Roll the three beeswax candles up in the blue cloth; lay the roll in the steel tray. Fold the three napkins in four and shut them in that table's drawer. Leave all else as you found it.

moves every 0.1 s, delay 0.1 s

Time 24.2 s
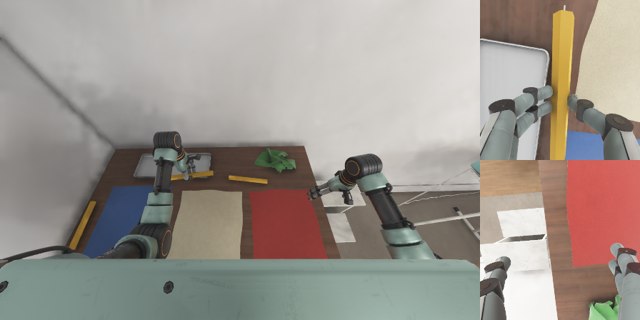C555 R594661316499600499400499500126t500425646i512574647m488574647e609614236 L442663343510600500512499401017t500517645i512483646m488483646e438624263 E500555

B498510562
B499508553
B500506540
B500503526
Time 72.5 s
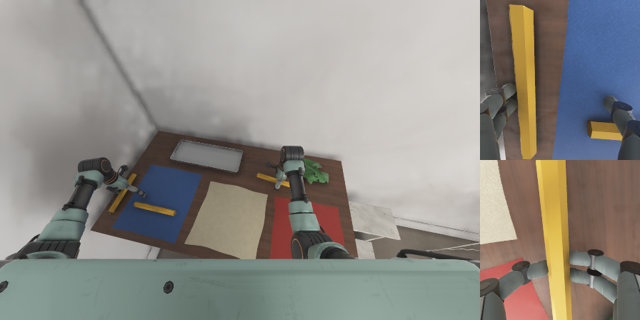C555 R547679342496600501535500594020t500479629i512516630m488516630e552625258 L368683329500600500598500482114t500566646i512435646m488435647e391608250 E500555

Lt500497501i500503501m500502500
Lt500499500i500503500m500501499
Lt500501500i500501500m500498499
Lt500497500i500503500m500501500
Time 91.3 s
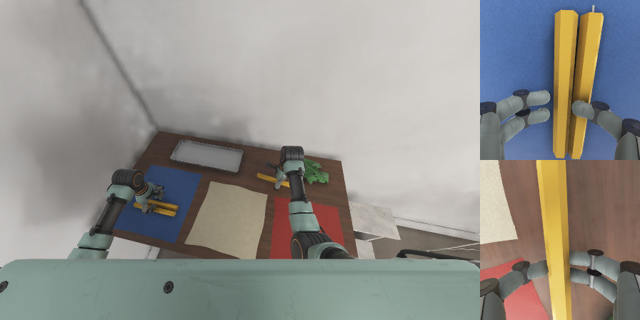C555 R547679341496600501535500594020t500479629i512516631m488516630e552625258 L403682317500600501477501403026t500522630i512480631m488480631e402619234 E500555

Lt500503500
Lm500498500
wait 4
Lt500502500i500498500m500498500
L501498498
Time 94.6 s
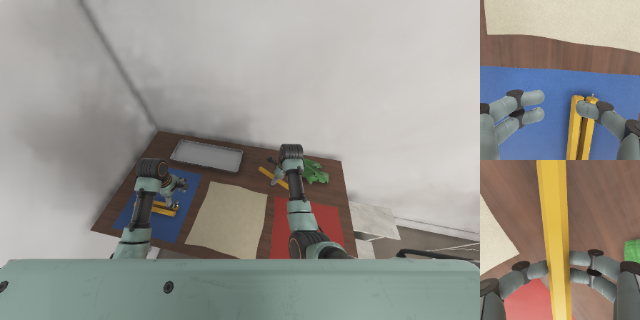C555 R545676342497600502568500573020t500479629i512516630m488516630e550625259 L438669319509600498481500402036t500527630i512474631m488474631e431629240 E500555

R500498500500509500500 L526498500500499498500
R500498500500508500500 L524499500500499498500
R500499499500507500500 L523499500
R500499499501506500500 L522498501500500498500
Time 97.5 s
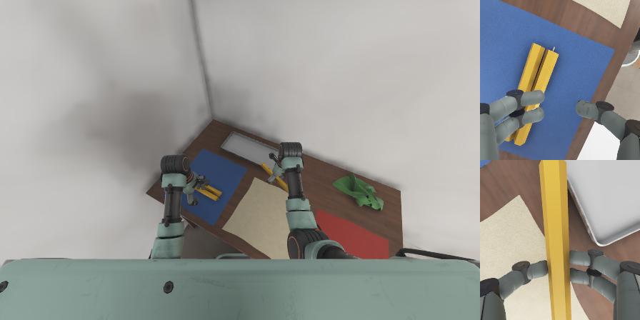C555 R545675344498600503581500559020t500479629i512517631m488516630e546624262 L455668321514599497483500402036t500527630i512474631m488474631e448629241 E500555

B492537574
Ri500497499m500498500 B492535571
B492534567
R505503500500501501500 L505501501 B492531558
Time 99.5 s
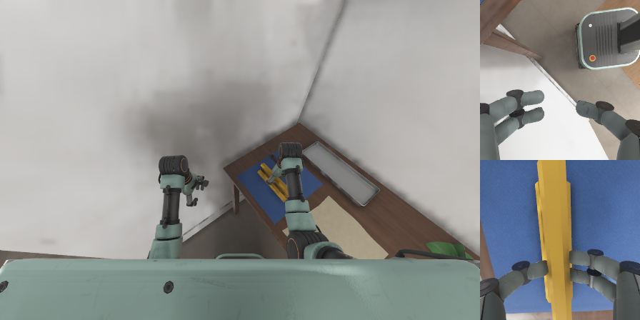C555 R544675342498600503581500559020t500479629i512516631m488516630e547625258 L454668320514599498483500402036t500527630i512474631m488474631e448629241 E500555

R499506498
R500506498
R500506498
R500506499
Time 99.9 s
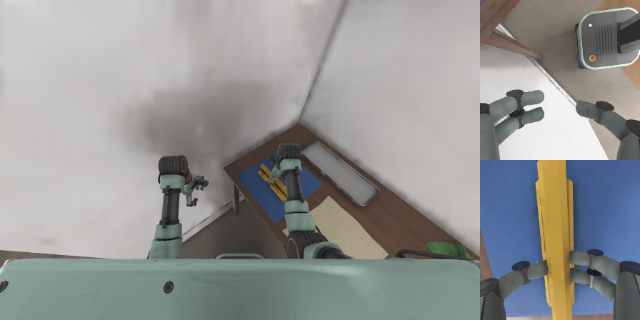C555 R544677342498600503581500559020t500479629i512516631m488516630e548625258 L454668320514599498483500402036t500527630i512474631m488474631e449629241 E500555

R500506499
R500505499
R500505498500501500500
R500506498
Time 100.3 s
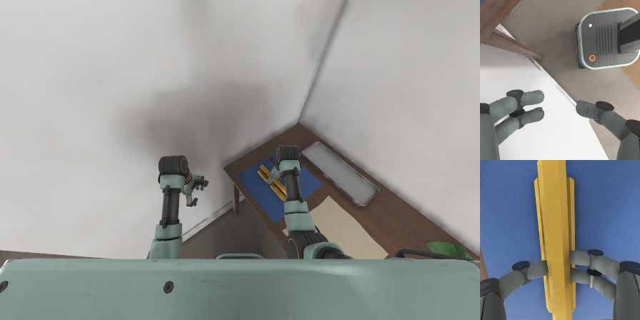C555 R543680342498600503581500558020t500479629i512516631m488516630e548625258 L454668320514599498483500402036t500527630i512474631m488474631e449629241 E500555

R500505498
R500504498t500503499i500497498m500498499
R501504498
R501503498
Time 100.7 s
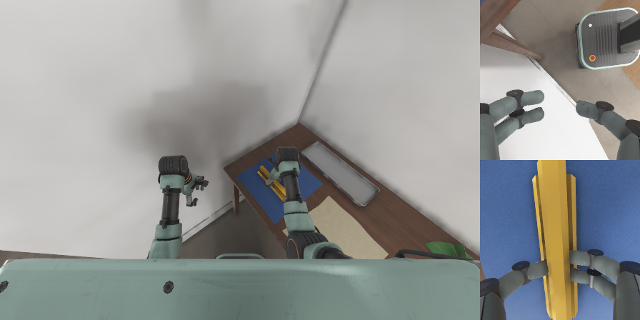C555 R543682342498600503582500558020t500479629i512516631m488516630e548625258 L454668320514599498483500402036t500527630i512474631m488474631e449629241 E500555

R501503498
R501503498
R501502499
R501502499
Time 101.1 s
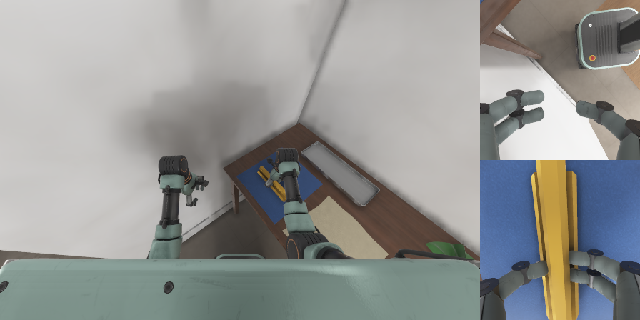C555 R543683342498600503582500558020t500479630i512516631m488516630e548625258 L454668320514599498483500402036t500527630i512474631m488474631e449629241 E500555

R501502499
R500502498
R501499498 L501500498
hold
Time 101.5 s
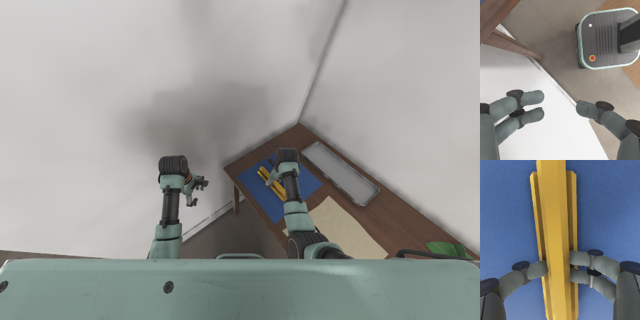C555 R543683342498600503582500558020t500479630i512516631m488516630e548625258 L454668320514599498483500402036t500527630i512474631m488474631e449629241 E500555

hold
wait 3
R500501498t500502499i500499499m500499499
Rt500501500i500499500m500499500
Rt500499500i500501500m500501500
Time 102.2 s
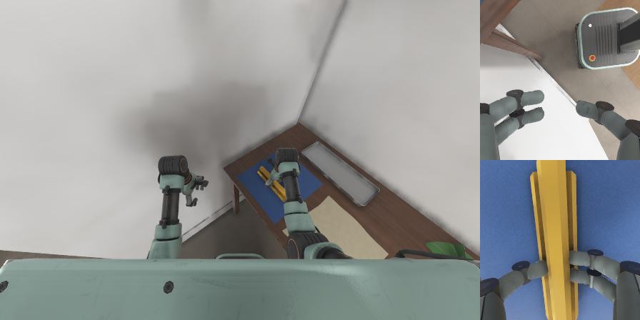C555 R543683342498600503582500558020t500479630i512516631m488516630e548625258 L454668320514599498483500402036t500527630i512474631m488474631e448629241 E500555

Rt500497500i500503500m500503500
Ri500502500
hold
Rt500501500i500502500m500502500
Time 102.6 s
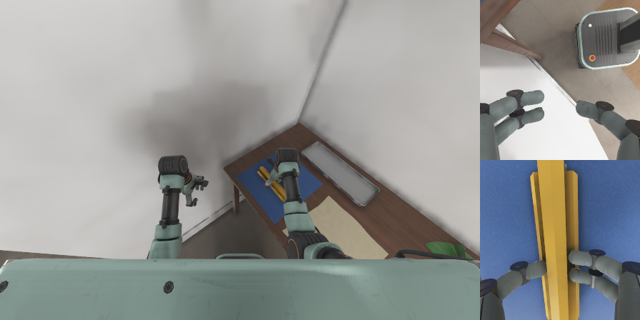C555 R543683342498600503582500558025t500476630i512518631m488519630e548625258 L454668320514599498483500402036t500527630i512474631m488474631e448629241 E500555

hold
Rt500502500
hold
Rt500496500i500505500m500505500
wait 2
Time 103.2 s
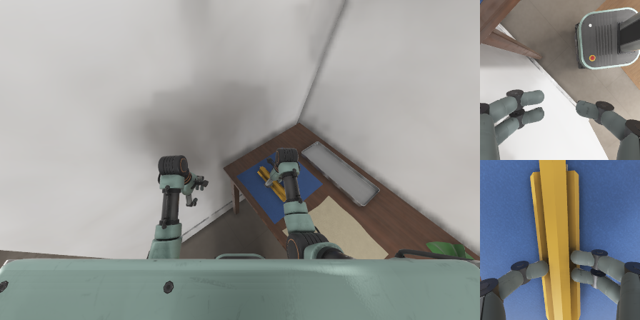C555 R543683342498600503582500558031t500475630i512523631m488523630e548625258 L454668320514599498483500402036t500527630i512474631m488474631e448629241 E500555

hold
hold
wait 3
R501499498t500499500i500501500m500501500
R502496497
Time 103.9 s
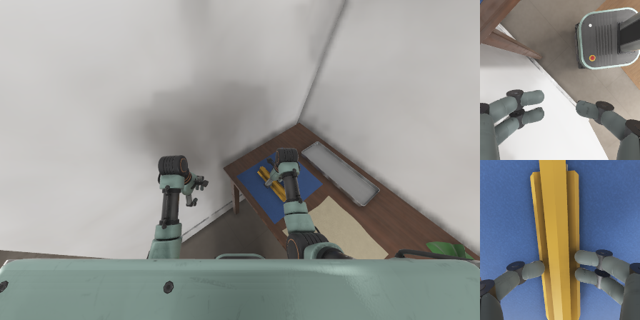C555 R543683342498600503582500558035t500473630i512525631m488525630e548625258 L454668320514599498483500402036t500527630i512474631m488474631e448629241 E500555

R504492495
R506487493
R506483492
R507482492
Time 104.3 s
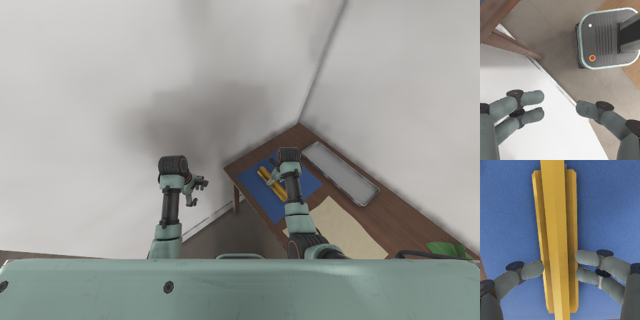C555 R545677340498600503582500558036t500473630i512526631m488526630e548625256 L454668320514599498483500402036t500527630i512474631m488474631e448629241 E500555

R507484492
R506486493
R504490495
R503495497
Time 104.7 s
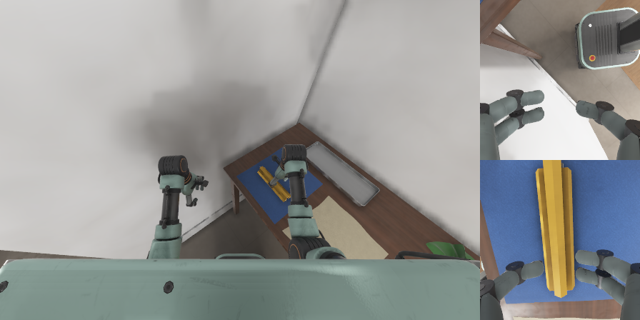C555 R547671338498600503582500558036t500473630i512526631m488526630e549626254 L454668320514599498483500402036t500527630i512474631m488474631e448629241 E500555

hold
hold
hold
B500501497
B499505487
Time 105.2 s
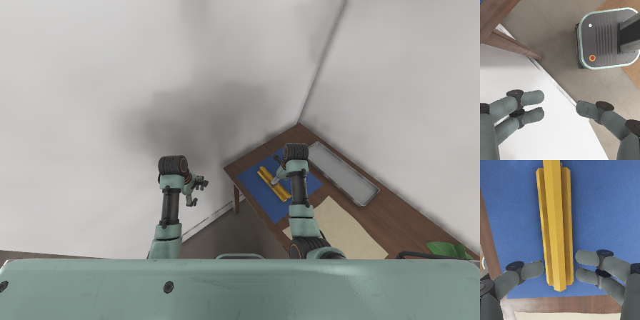C555 R547670338498600503582500558036t500473630i512526631m488526630e549626254 L454668320514599498483500402036t500527630i512474631m488474631e448629241 E500555

B498512473
B497519458
R501501500 B497524446
L503501502 B497527437
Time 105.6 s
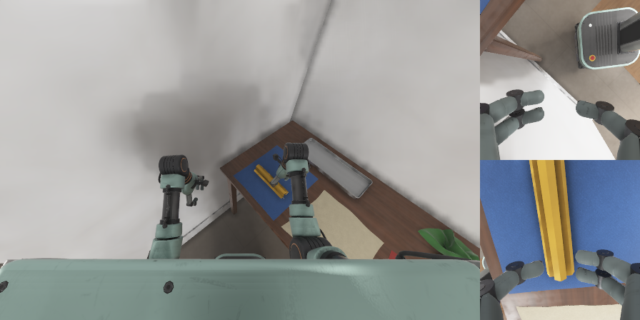C555 R548670340498600503581500558036t500473630i512526631m488526630e551626257 L455667322514599498483500402036t500527630i512474631m488474631e450629245 E500555

B497529431
B496531427
B496530430
B496528434
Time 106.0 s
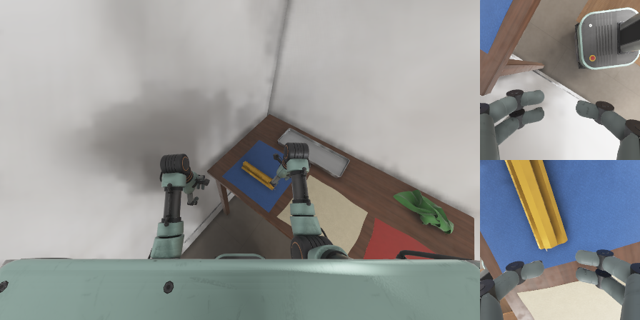C555 R549670340498600503581500558036t500473630i512526631m488526630e552626257 L455668322514599497483500402036t500527630i512474631m488474631e451629244 E500555

B497524444
B497519455
B498514467
B499507483
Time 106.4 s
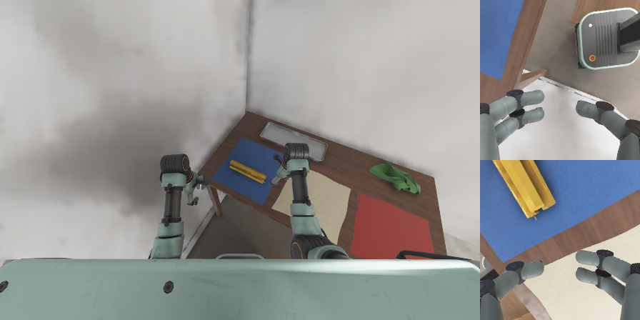C555 R549670340498600503581500558036t500473630i512526631m488526630e553626257 L456668322514599497483500402036t500527630i512474631m488474631e452629245 E500555

B499506491
B496515483
B493530465
B491543450
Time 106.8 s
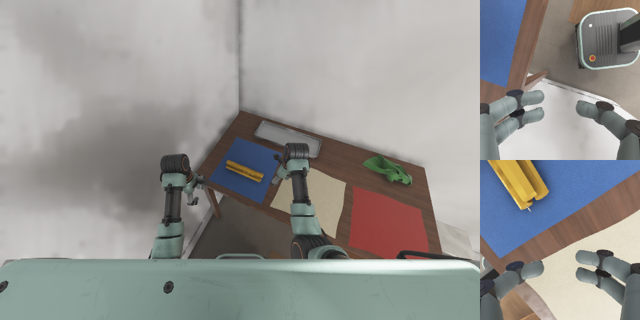C555 R548671339497600503581501558036t500473630i512526631m488526630e548626255 L454667321513599497483500402036t500527630i512474631m488474631e447629243 E500555

B490550442
B489551443
B492546448
B494532463
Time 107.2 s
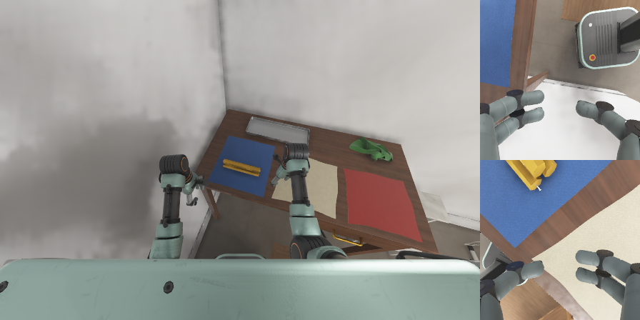C555 R550670339498600503581500558036t500473630i512526631m488526630e553626256 L456668321514599498483500402036t500527630i512474631m488474631e452629244 E500555

B496515481
hold
hold
hold
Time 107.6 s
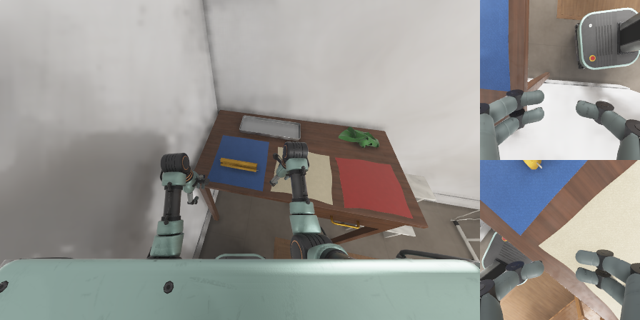C554 R546671343497600503581501558036t500473630i512526631m488526630e548625263 L453668325513599498483500402036t500527630i512474631m488474631e446629249 E500555

hold
hold
hold
hold
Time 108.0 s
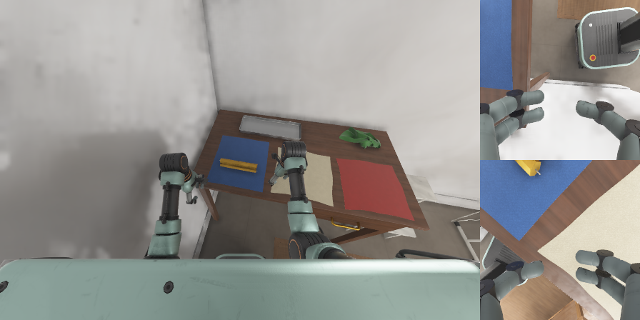C555 R546670342498600503582500558036t500473630i512526631m488526630e548625262 L453668324514599498483500402036t500527630i512474631m488474631e446629248 E500555

hold
hold
hold
Lt500503503i500497503m500497503
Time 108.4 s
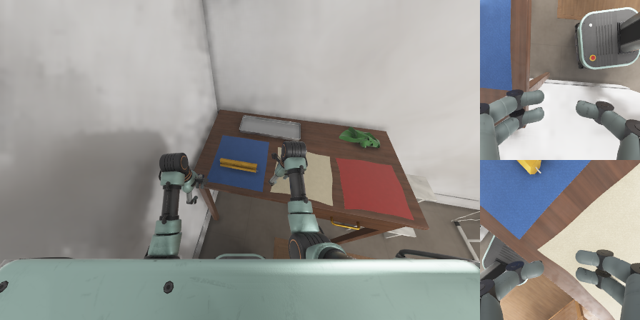C555 R546671342498600503581500558036t500473630i512526631m488526630e548625262 L453668324514599497483500402036t500527630i512474631m488474631e446629248 E500555

Lt500511510i500485512m500485512
Lt500532517i500467516m500467516
Lt500539513i500459512m500459512
Lt500533505i500472505m500472505
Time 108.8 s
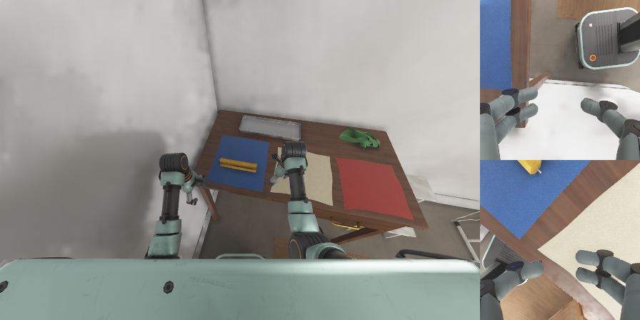C555 R546671342498600503582500558036t500473630i512526631m488526630e548625262 L453668325514599498483500402095t500556647i512443647m488443647e446629248 E500555

Lt500519499i500486500m500486500
Li500493499m500493499
Li500496499m500496499
hold
